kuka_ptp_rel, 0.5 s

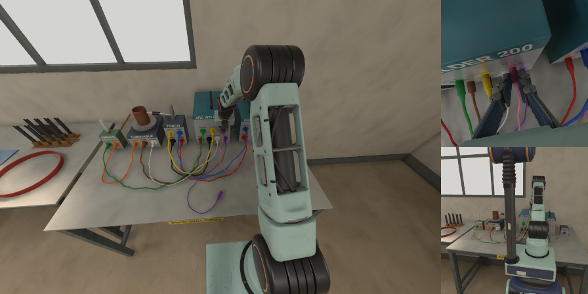R joints -4 39 5 94 -14 23 18, 679 67 916, 43 0 -90, 2 -100 0, 14. Torso joints 344. Base. Head -4 46. Camera -1 129 1481, 69 -5 -72, -7 -100 0

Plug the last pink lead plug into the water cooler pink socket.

PTP_REL {A1 0.49, A2 -0.67, A3 0.60, A4 0.89, A5 0.49, A6 1.19, A7 -0.51}
GRIP(26.4)
SET_base({forward 0.4, left 0.0, turn_left -0.01})
